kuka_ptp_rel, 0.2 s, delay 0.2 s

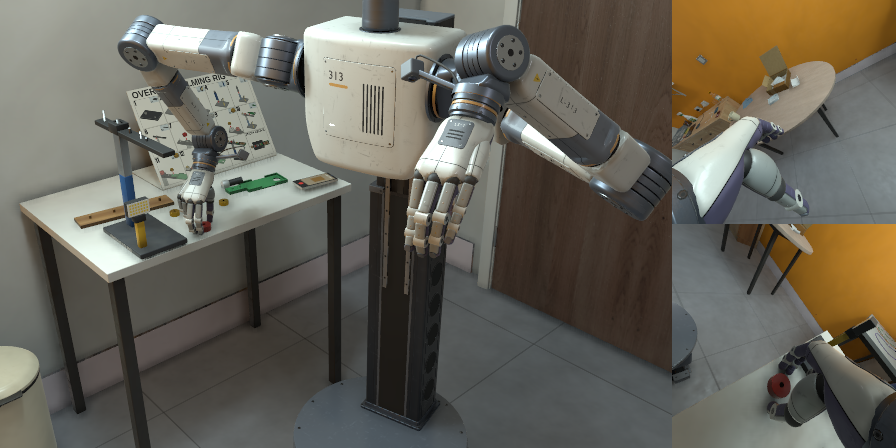R joints 114 77 126 107 -90 -67 165, 60 -501 17, -1 0 -100, 96 26 -1, 50, tips 15 14 124, 24 79 125, 7 79 126, -10 40 66, -21 39 60. L joints 69 64 -33 112 70 -99 35, 520 347 433, 0 0 -100, -100 0 0, 96, tips 15 12 123, 21 -106 124, 4 -106 125, -13 -107 122, -28 -104 102. Torso joints 712. Base. Camera 1275 678 841, -76 -48 -45, -54 84 0

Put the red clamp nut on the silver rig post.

R: GRIP(35.0)
R: SET_thumb({thumb_x 0.1, thumb_y 2.2, thumb_z 0.0})
R: SET_index({index_x 0.0, index_y -3.8, index_z 0.0})
R: SET_middle({middle_x 0.0, middle_y -4.9, middle_z 0.0})
